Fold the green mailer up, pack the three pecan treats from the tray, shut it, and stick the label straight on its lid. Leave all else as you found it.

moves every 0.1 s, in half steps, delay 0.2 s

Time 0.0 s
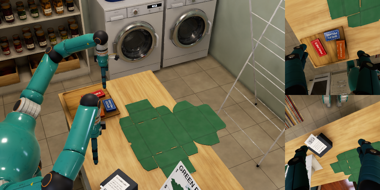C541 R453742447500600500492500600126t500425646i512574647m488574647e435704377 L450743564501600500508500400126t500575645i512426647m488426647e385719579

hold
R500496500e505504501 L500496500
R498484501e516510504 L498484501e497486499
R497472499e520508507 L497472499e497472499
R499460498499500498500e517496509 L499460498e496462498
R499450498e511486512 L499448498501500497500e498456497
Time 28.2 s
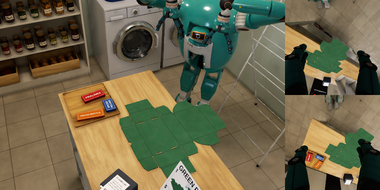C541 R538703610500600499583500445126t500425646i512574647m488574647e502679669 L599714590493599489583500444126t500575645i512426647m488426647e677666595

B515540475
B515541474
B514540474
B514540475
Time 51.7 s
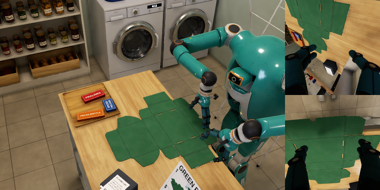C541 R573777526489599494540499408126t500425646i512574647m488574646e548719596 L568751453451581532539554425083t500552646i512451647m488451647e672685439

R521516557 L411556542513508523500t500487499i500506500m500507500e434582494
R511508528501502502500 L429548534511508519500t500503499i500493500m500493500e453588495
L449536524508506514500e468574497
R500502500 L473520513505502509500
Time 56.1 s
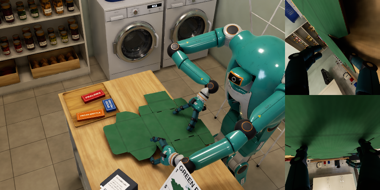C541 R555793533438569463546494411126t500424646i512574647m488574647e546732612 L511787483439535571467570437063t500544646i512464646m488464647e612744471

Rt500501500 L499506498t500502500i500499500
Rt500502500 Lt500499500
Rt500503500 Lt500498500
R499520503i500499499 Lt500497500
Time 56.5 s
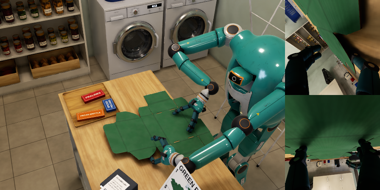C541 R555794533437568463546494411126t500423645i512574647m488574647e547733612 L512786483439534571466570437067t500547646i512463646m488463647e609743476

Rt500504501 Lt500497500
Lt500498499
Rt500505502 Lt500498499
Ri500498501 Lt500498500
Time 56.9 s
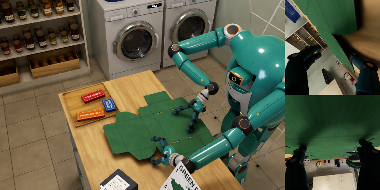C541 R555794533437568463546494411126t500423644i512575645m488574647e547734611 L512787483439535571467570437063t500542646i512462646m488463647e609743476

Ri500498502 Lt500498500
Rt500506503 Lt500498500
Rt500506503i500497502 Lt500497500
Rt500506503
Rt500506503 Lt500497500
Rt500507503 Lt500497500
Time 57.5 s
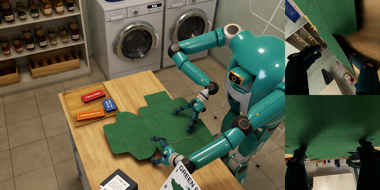C541 R555794533436568463546494411126t500423645i512575646m488574647e547734611 L512787483439535571467571437061t500541645i512462646m488463647e609743475

Ri500497502
Ri500496502
Rt500507503
Lt500497500
R497500499500500500500t500508503
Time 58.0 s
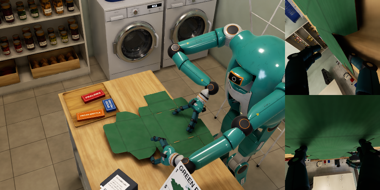C541 R555794533436568463546494411126t500424645i512575647m488574647e547734611 L512787483439535571467571437060t500539645i512462646m488463647e609743475

R500502500 L500502500e515508482
R504502500i500495502 L504500502e531516466 B502500500
R511504503t500504501i500496501 L511500503 B505500500
R513504506t500502500 L514500504t500499500 B507500500
R514506508t500501500i500498500 L515504505 B508500500
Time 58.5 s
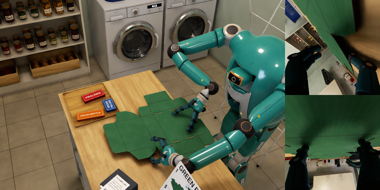C541 R555793533436567463545495411126t500428647i512573647m488574647e547734611 L512787483439535571467571437058t500538645i512462646m488463647e612745471

R516506507t500500499i500499500 L516504507 B509500500
R517506506t500499500i500500499 L516502507 B509500500
R516506507t500498500i500501500 L516502507t500500501 B509500500
R514506508t500498500 L515502505 B508500500
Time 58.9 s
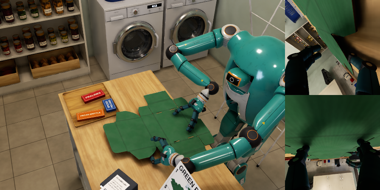C541 R555793533436567463546495411126t500429647i512571647m488574647e544735609 L512787483439535571467571437058t500538645i512462646m488463647e616748463

R510504506t500498499i500502499 L511500503 B506500500
R507504505t500498499i500502500 L508500502t500500499 B503500500
Ri500502499
Rt500498499
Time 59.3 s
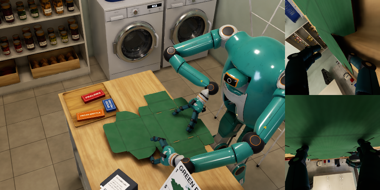C541 R554794533436568463546495411126t500427646i512572647m488574647e541736607 L511787483439535571467571438059t500539646i512462646m488463647e618750458

hold
Rt500498499
hold
hold
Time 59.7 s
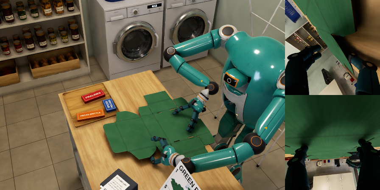C541 R555794533436568463546495411126t500425645i512574646m488574647e541736607 L512787483439535571467571438059t500539645i512462646m488463647e619750457

R501512502501500497500 L482480513500506504500
R502522503501500495500 L467462523501512509500
R501522506 L480452525501512513500
L506456518498508517500t500499500
R503522505t500500501i500500501 L523454512498506520500
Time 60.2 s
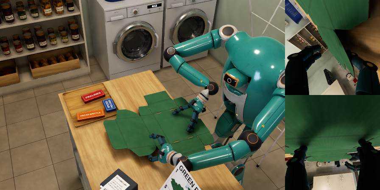C541 R554794533437568463546494411126t500424645i512574646m488574647e541736607 L508782485441532574462570439060t500540645i512462646m488463647e613747461

L529450514496504521500
Rt500501501 L535450517494504522500t500497500e555504455
L540452518495502524500t500496500e558502457
L546456520493502525500e561506462
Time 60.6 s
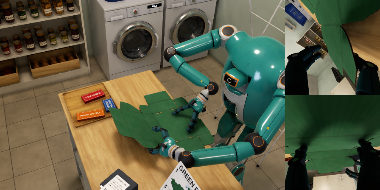C541 R555794533437568463546494411126t500424646i512574647m488574647e541736608 L512773488441526576450562440062t500541645i512462646m488463647e620749455

L554458522493502525500t500495500
L562464524492504526500
L566470527492504526500
Rt500501500 L569478527492502526500t500496500e570516481
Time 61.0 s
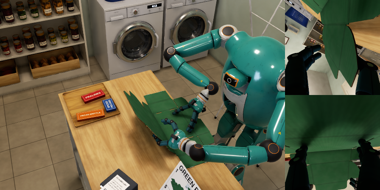C541 R554794533436568463545494411126t500425646i512574647m488574647e541736607 L522763492437519575440549437061t500540645i512462646m488463647e634750446

L572486528492502526500e573520486
L573496527492504526500e572538500
Rt500501500i500499500 L573504527490504527500e573548511
L574514529491502528500e574554520
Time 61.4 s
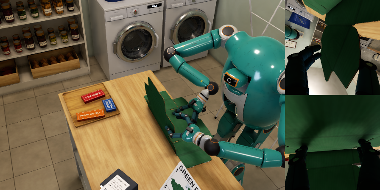C541 R554794533436568463545494411126t500425645i512575647m488574647e541736607 L538758498435512575431532435059t500539646i512462646m488463647e650754442

Rt500501500 L571522526492502526500t500498500e572560533
Ri500499500 L567532524492502523500e569566543
L562536524492502526500t500499500e566570559
L554542522492502523500e560572572
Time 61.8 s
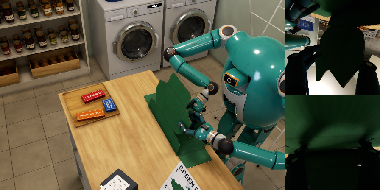C541 R554794533436568463545494411126t500424645i512575646m488574647e541736607 L554761504435505576425513435058t500538646i512462646m488462647e666765446

L550542519491502521500e552568579
Ri500498501 L542546517494502517500e543556575
Rt500502501 L533544513496502516500t500499500e528562597
L528542512495502512500t500499500e515566618
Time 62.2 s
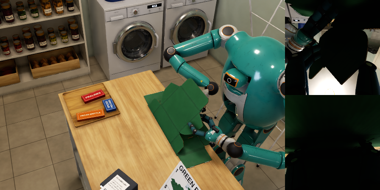C541 R554794533436568463545495411126t500424645i512575646m488574647e541736607 L567769509435499576424495435058t500538646i512462646m488462647e679780461

Ri500497501 L527544510t500496499e508554618
L514528504t500493499e496532578
Rt500502501 L489494497t500490499e481510520
L465460490505500488500t500489499
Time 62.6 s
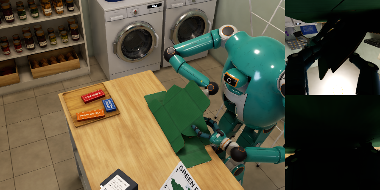C541 R554794533436568463545495411126t500425645i512575646m488574647e541736607 L573777512436494577425485436066t500546646i512462646m488462647e683793484

L444438484508500477500
L431432480513500470500t500492500
Rt500503502i500497502 L417434476513500467500
L408444472512500465500t500496500
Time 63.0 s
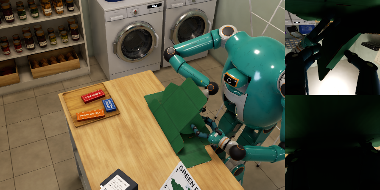C541 R554794533436568463546494411126t500424645i512574646m488574647e541737607 L568771509435498576424493435059t500538645i512462646m488462647e676793482

L405458471513500467500t500499500
Rt500503501 L406474473512498468500t500500501
Ri500497501 L409488474510498469500t500502501
L416498474511498471500t500502501
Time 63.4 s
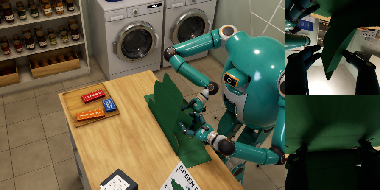C541 R555794533436568463546494411126t500424646i512574647m488574647e541736607 L548759501435508576427521435055t500534645i512462646m488462647e652783467

Rt500503501i500496501 L424506472510498473500t500503500
L435512475508498477500t500503500
L445516481505498481500
L466512489505498488500
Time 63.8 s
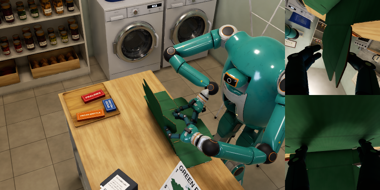C541 R554794533436568463545495411126t500425645i512575646m488574647e541736607 L532759496437514576433538437057t500536646i512462646m488462647e639776465

L485506495501498495500t500501500
Ri500495502
hold
hold
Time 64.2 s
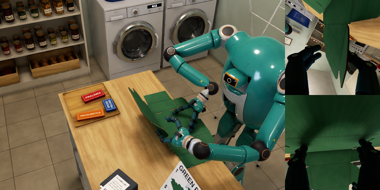C541 R554794533436568463545495411126t500424645i512575646m488574647e541736607 L525761493437518576437547437059t500539646i512462646m488462647e632771464

hold
Rt500504501
L497502499
Ri500494502
Rt500504502 L497502499
L497502499
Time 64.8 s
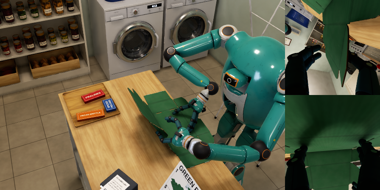C541 R554794533436568463545495411126t500424645i512575646m488574647e541736607 L525761493437518576438546437059t500539646i512462646m488462647e632771464

Ri500494503
R500520504t500508502i500491502m500495500 L500502496t500495500i500505500m500505500
R499512505t500513501i500488501m500488500 L507502475
R495500503499500494500t500513500 L517502449t500495500i500505500m500505500
R491484501495498491500t500513500i500485501m500490499 L531500422t500495500i500505500m500505500
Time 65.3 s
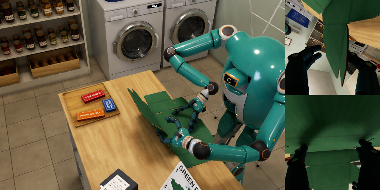C541 R554794533437568464545495411126t500425645i512575646m488570647e541736607 L525762493437518576437546437055t500537646i512464646m488464647e632771464

R486470496494500490500t500511500i500487500m500490499 L543500411495496496500t500495500i500505500m500505500
R484468500499502487500t500507500i500488500m500489500 L561504433479488484500t500498500i500501500m500501500
R483478503506500483500t500506500i500488500m500488500 L579508464463480473500t500490497i500507498m500508498
R480490505511500480500t500506500i500487500m500488500 L588512489453472467500t500498500i500501500m500501500
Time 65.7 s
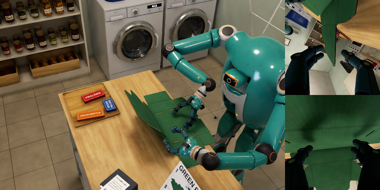C541 R552789533441571462545490411100t500440645i512558646m488556647e540733611 L533761476436523573441546434044t500531646i512470647m488470647e637769458

R481496507512502477500t500506500i500488500m500488500 L588514505448474465500t500492498i500506499m500507499
R478498506514502476500t500508500i500489500m500495500 L582516522445488469500t500503501i500499501m500498501
R478500506516502475500t500509500i500495500m500495500e495470512 L572516541447508475500
R478502506515502473500t500510500i500496500e498474508 L562520564449528479500
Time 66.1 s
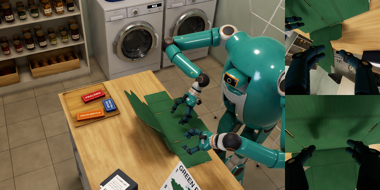C541 R548787535452582469542491410078t500447645i512543646m488542647e538727616 L552764474435560545464528411033t500525644i512474646m488475646e657763446

R478498506513502474500t500509500e497480506 L557522578448544482500m500499500
R479500507514502476500t500512499i500487498m500488498e498486504 L554522582448550482500
R479500507514502476500t500503500i500499500m500499500 L556522581448548482500
R478498506514502476500 L555520584449548483500
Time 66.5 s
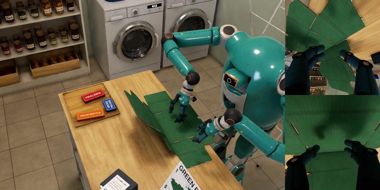C541 R544787536469593480540494408062t500459645i512538646m488538647e537721618 L566769488453584528446498416039t500529645i512472646m488472647e655753440

R478500506516502475500 L556524585451550482500
R478500506516502475500 L553524585451548482500e389456536
R480502505514502476500 L546530584455540486500e384438543
R482506506511502480500i500501500 L535546586467526496500e395450554
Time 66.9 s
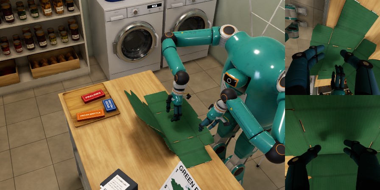C541 R539786538486599491537497407059t500461645i512537646m488537647e537719617 L578774506471596506419479446039t500529645i512472646m488472647e637747443

R486514504509502483500 L521560580482512501500e416474558
R489520502 L512554565493506504500e438482549
R496520500 L505540545498502504500e462494538
R500514500 L504522523501500502500e485504518
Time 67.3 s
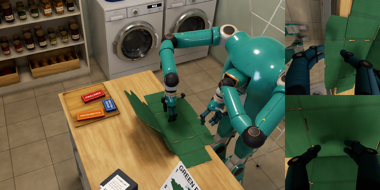C541 R536788539500600499536500407060t500461645i512538646m488537647e537720614 L584785523473596489411470466039t500529645i512472647m488472647e614737454

L502508508
R500502500
hold
hold
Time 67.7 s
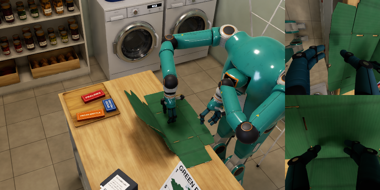C541 R535790539500600500536500407060t500461645i512538646m488537647e538721613 L585789527471595489411469466039t500529645i512472647m488472647e609736459

R500502500502500499500
hold
R500500500 L500500500
hold
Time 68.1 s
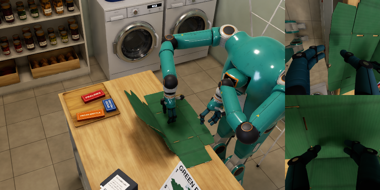C541 R535791539500600500536500407060t500461645i512538646m488537647e538721613 L585789527471595489411469466039t500529645i512472647m488472647e609736459

hold
R500502500 L501502502
R500508500 L499512503
R498514501 L498522504
R496520500 L493534504
R496524500 L487540505
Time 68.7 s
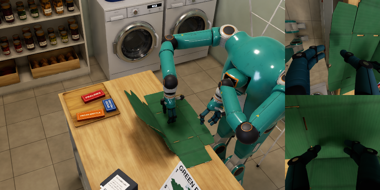C541 R535791539500600500536500407060t500461645i512538646m488537647e538722613 L585790528471595489411469466039t500529645i512472647m488472647e609737460

R497522499 L477532500500502500500
R498520501500502500500 L466516494
R497520502m500502501 L465512490
Ri500502501 L468510488t500503502
